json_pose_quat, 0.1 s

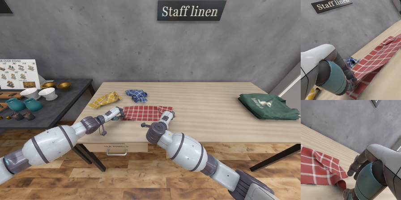R 670 -130 855, 40 -29 -87, 71 -50 49, 35, tips 21 31 153, 30 86 155, 6 86 155. L 736 224 833, 47 -34 -81, -67 47 -58, 0, tips 18 -52 153, 30 -62 155, 3 -62 154. Base. Head 0 40. Camera 200 1 1455, 76 0 -64, 0 -100 0
{"right": {"position": [0.670, -0.130, 0.855], "rotation": [0.229, 0.857, 0.447, 0.114], "gripper": 0.035, "thumb": [0.021, 0.031, 0.153], "index": [0.030, 0.086, 0.155], "middle": [0.006, 0.086, 0.155]}, "left": {"position": [0.736, 0.224, 0.833], "rotation": [0.139, -0.440, 0.845, -0.271], "gripper": 0.000, "thumb": [0.018, -0.052, 0.153], "index": [0.030, -0.062, 0.155], "middle": [0.003, -0.062, 0.154]}, "base": [0.000, 0.000, 0.000], "head": [0.000, 0.700]}

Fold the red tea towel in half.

{"right": {"position": [0.683, -0.136, 0.841], "rotation": [0.230, 0.857, 0.448, 0.114], "thumb": [0.021, 0.030, 0.153], "middle": [0.006, 0.086, 0.154]}, "left": {"thumb": [0.026, -0.091, 0.133], "index": [0.028, -0.035, 0.141], "middle": [0.007, -0.049, 0.148]}, "head": [0.000, 0.698]}
